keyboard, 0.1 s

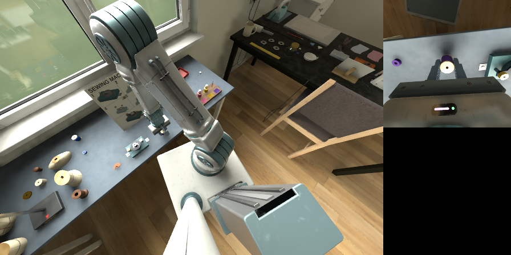R -177 727 313, -1 100 1, -74 0 -67, 30. Base. Camera 764, 0 91 43, 100 0 0

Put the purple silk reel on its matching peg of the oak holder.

> d11 r11 w13 x11
